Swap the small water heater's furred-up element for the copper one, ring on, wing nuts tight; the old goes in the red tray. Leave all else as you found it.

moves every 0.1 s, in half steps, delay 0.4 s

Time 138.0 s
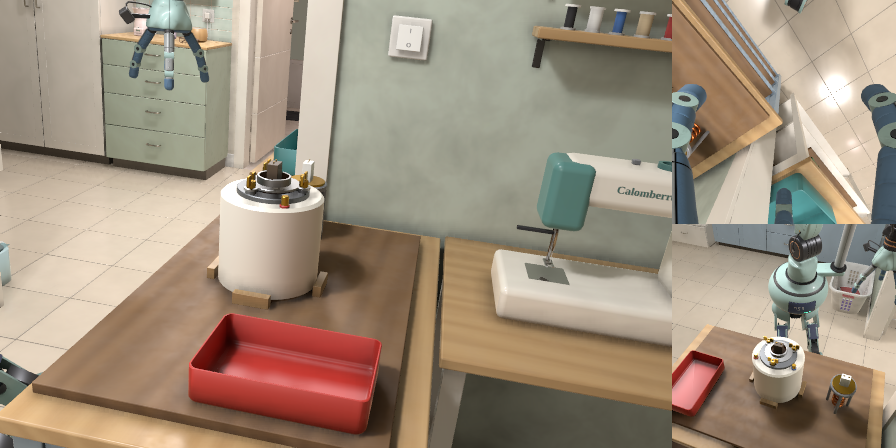C521 R418546565500600500477500597142t500418647i571541647m429541647e355467508

hold
B501500496
B504499484
B508498468
B513497453
B516497443
B517496434
B518496430
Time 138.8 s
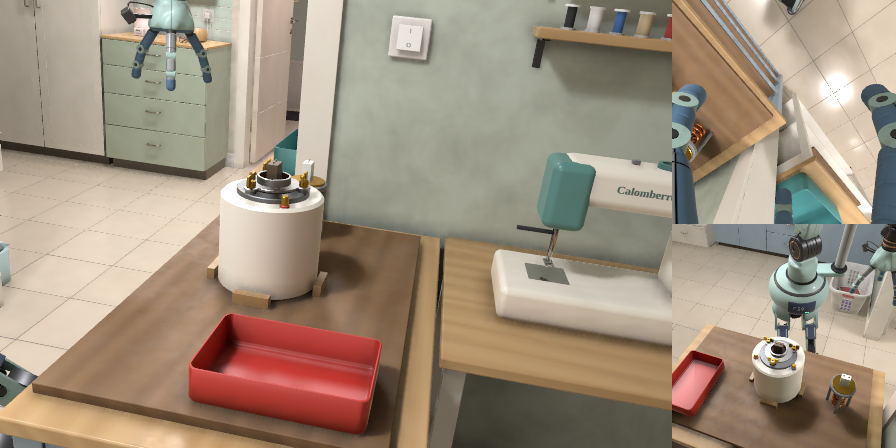C521 R420545562500600500480500598142t500418647i571541647m429541647e356467508

B518496430
B517496434
B515496442
B513497452
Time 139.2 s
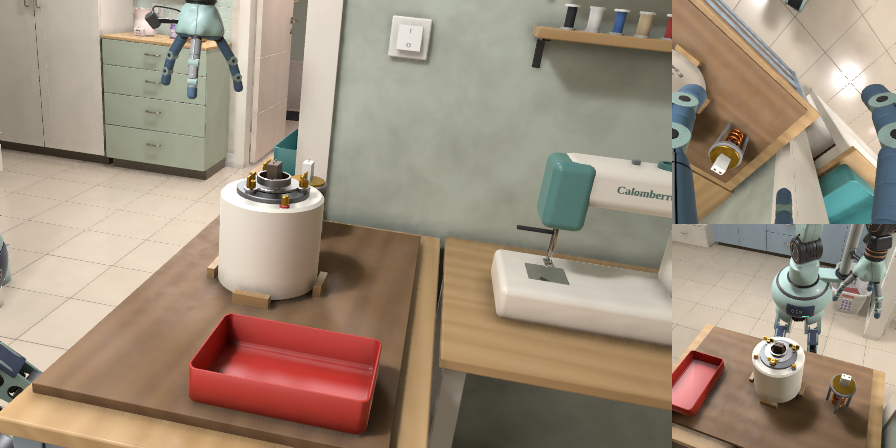C521 R438546547500600501498499600142t500418647i571541647m429541647e364467505

B509498466
B505499482
hold
hold
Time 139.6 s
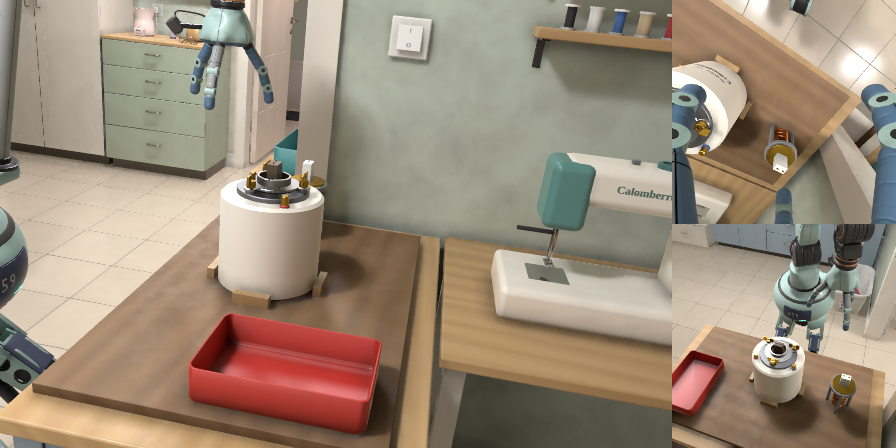C521 R453546527500600501517499599142t500418647i571541647m429541647e372467499

hold
hold
hold
hold
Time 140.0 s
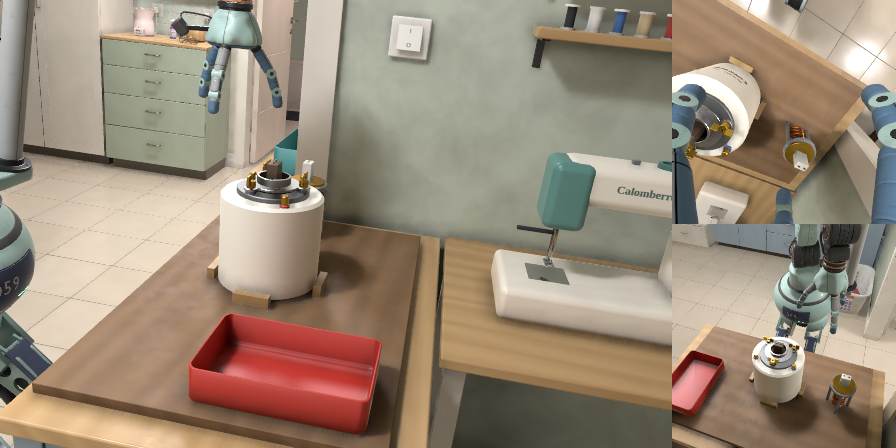C521 R456546521500600501522499598142t500418647i571541647m429541647e375467497

R516506493500510500500t500505500i495497500m505497500
R536516485500520500500t500512500i490494500m510494500
R558524477500532500500i490494500m510494500
R571530472500542500500t500510499i491495499m509495499
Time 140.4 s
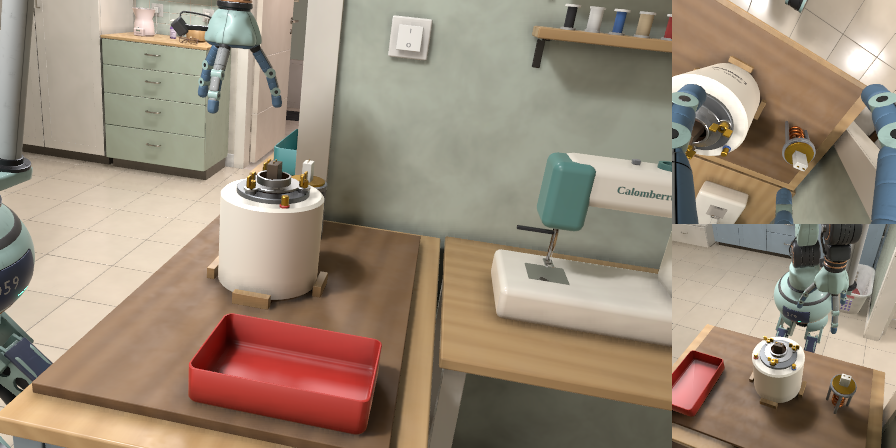C521 R456546522500600501522499598142t500418647i571541647m429541647e375467497

R576532469500544500500t500506500i491495500m509495500
R574532468500542500500t500506500i496498500m504498500
R558524475498532498500t500505500i496498500m504498500
R540516484498524498500t500501500i496498500m504498500
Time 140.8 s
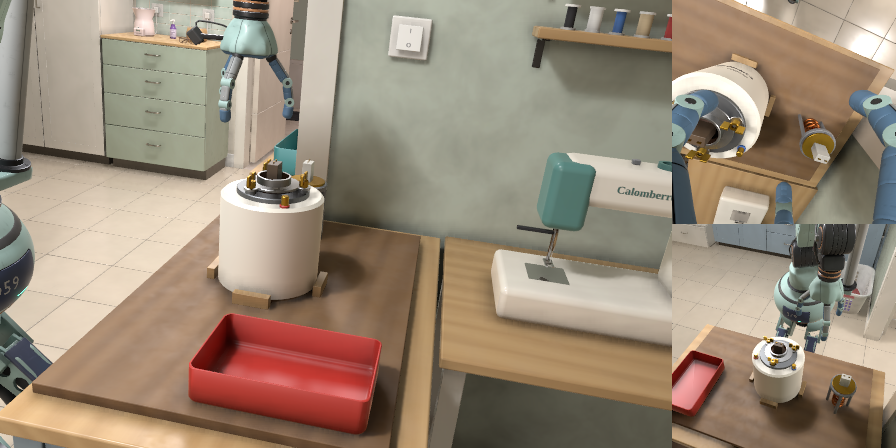C521 R465549518500600501539499592124t500429647i561535647m439535647e381469498

R520508492t500509502i480488500m520489500
R507504497500504498500t500502500i499499500m501499500
Rt500504500i496497500m504497500
R498498502500500500500t500498498i508505499m492505499
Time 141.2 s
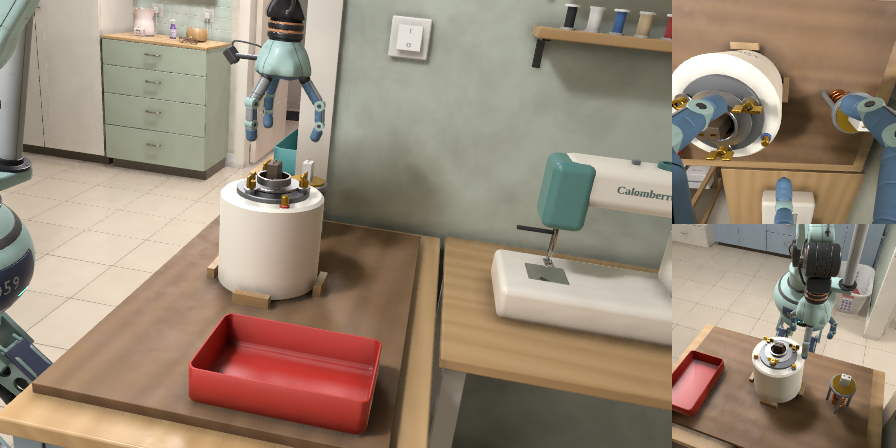C521 R480555511499600500563500577110t500437647i555532647m445532647e395476499

Rt500499499
R500500500
R500504500
R502522500
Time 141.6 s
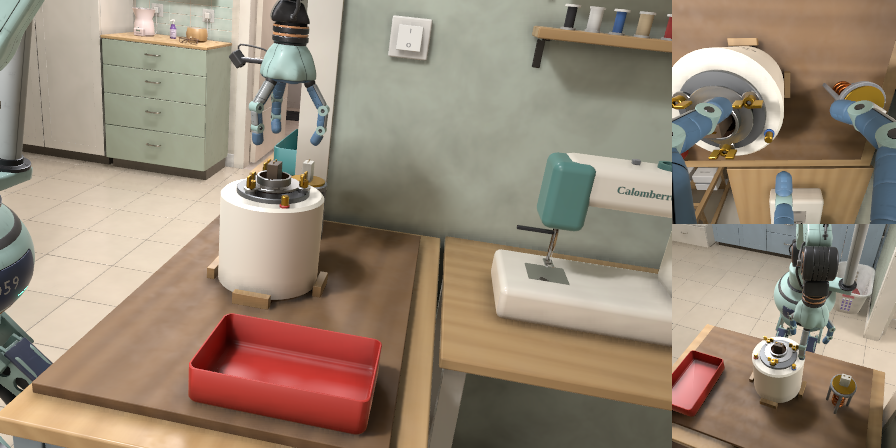C521 R481556511500600501566499575096t500441647i547527647m453527647e397477499

R502540502
R502546500
R500540500500502500500
R500522500
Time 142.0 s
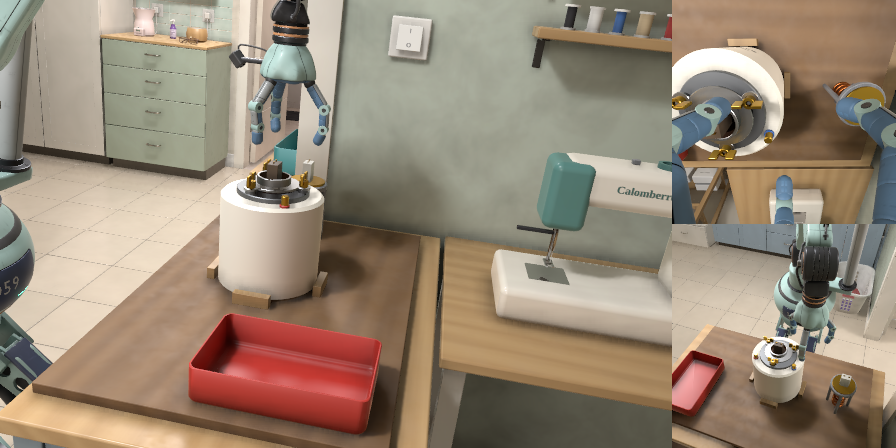C521 R481557511500600501566500575104t500440646i552530646m448530646e397477499

hold
R500500500
hold
R500500498
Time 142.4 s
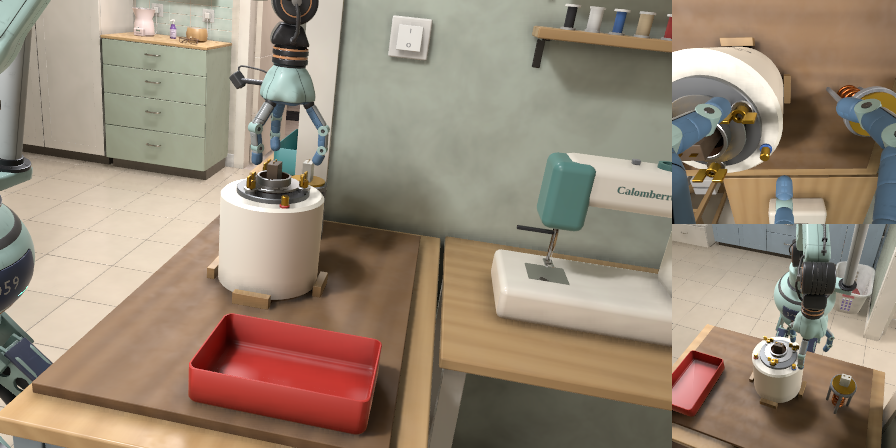C521 R481566511500600501567500575104t500440646i552530646m448530646e400478499

R508500489
R518500483
R536502493
R549502508
R542500531
R521500545t500504501
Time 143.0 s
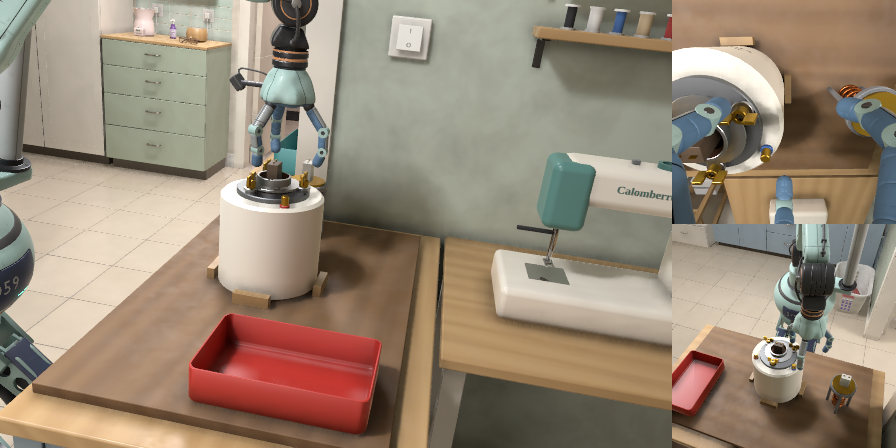C521 R482566510500600501567500574104t500440646i552530646m448530646e400479499

R489500543t500505501
R462500527t500505501
R450498496t500503500
R451498471t500501500
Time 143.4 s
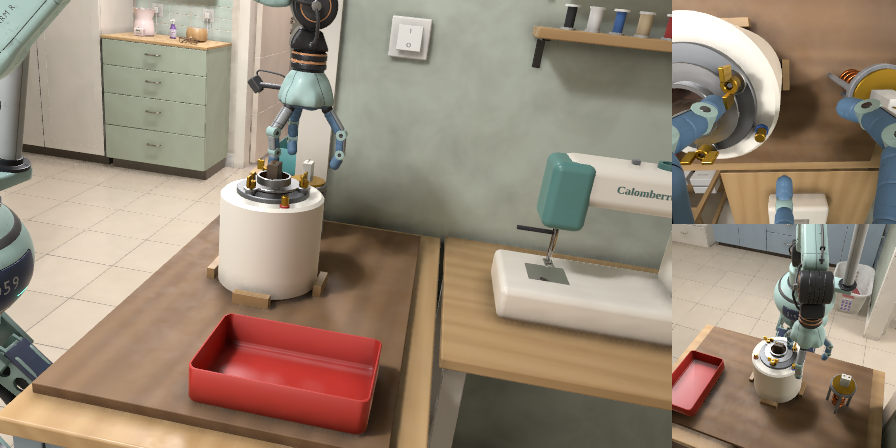C521 R490566511499600501567500574106t500436646i552530646m448530646e407484500

R474500456500500500500t500497500
R504500454t500494500
R535500470t500493499
R554500495t500493499
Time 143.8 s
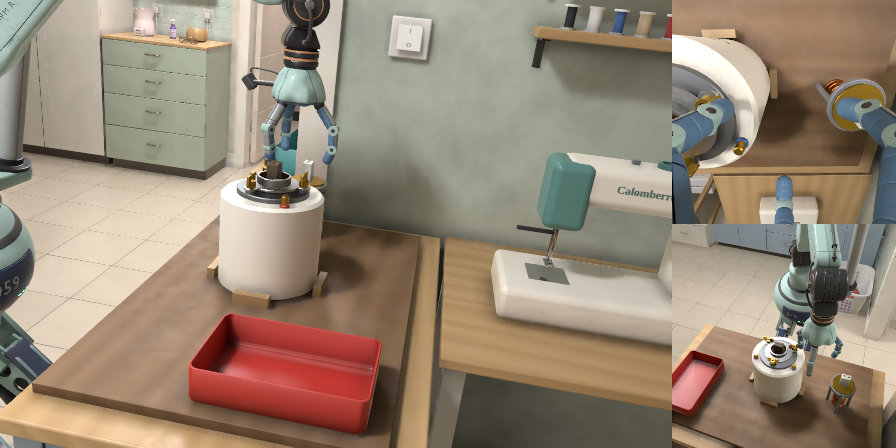C521 R484566517500600500567500575101t500444647i552530646m448530646e402480501

R550502523
R534502542
R501500545t500504501
R472500535t500505501
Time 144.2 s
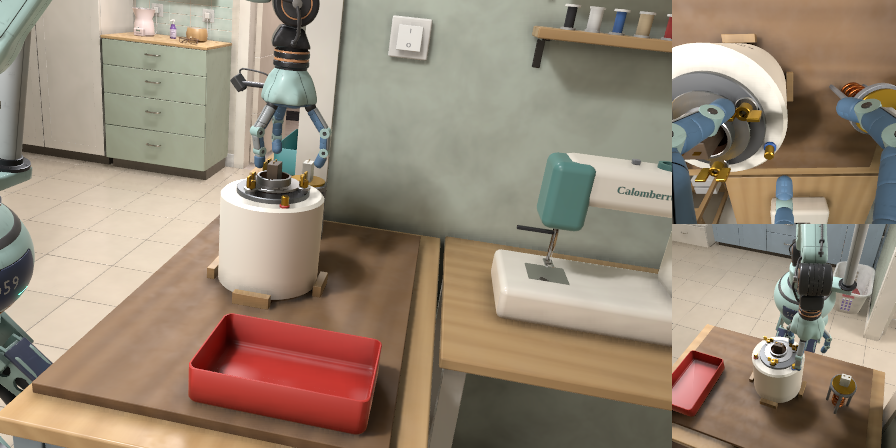C521 R484566509500600501567500574103t500441647i552530646m448530646e401480499

R453498509t500506501
R448498483
R465498462t500501500
R489500453t500497500
